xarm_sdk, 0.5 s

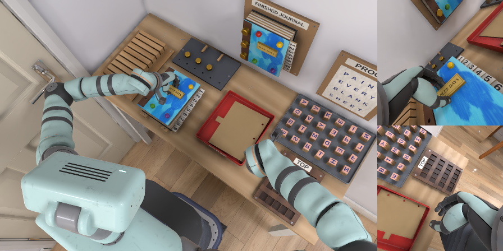R 394 -160 162, 29 64 -71, -28 -65 -71, 20, tips 13 23 104, 20 56 105, 5 56 105. L 504 217 73, -1 -2 -100, -100 5 1, 22, tips 12 -21 105, 20 -55 105, 5 -56 105. Base. Camera 163 -223 1029, 24 29 -92, 54 -83 -12
right.set_servo_cartesian([393.7, -160.2, 162.1, -135.1, -0.2, -23.8])
right.set_gripper_position(212)
right.move_thumb(13.0, 23.4, 104.0)
right.move_index(19.6, 56.2, 104.9)
right.move_middle(5.4, 55.9, 105.4)
left.set_servo_cartesian([503.9, 217.4, 72.5, 179.2, -1.0, -92.7])
left.set_gripper_position(237)
left.move_thumb(12.2, -20.7, 104.5)
left.move_index(20.4, -55.5, 105.3)
left.move_middle(5.2, -56.1, 105.1)
base.move(0.0, 0.0, 0.0)

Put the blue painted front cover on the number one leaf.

right.set_servo_cartesian([393.7, -160.2, 162.1, -135.1, -0.3, -23.8])
right.set_gripper_position(214)
right.move_thumb(13.0, 22.6, 103.8)
right.move_index(19.6, 56.1, 104.9)
right.move_middle(5.4, 56.4, 105.2)
left.set_servo_cartesian([504.0, 217.1, 68.6, 179.2, -1.0, -92.7])
left.set_gripper_position(85)
left.move_thumb(14.8, -43.0, 97.4)
left.move_index(18.2, -43.7, 102.4)
left.move_middle(4.7, -46.1, 101.3)
